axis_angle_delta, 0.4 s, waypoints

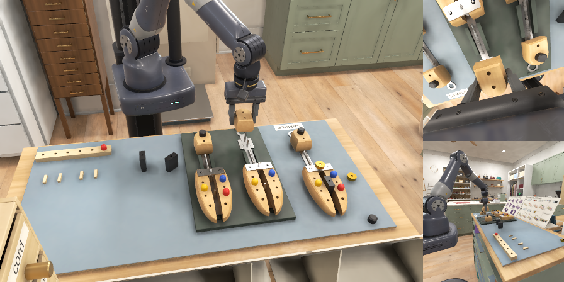R 492 221 119, 0 -1 -100, -21 -98 1, 55. Base. Camera 1285 -153 766, -72 25 -64, 32 95 1

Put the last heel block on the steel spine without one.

position: -0.3 1.8 -1.8; rotation: 0.06 0.00 1.00 2.5; gripper: 5.0
base: 0.0 0.0 0.0
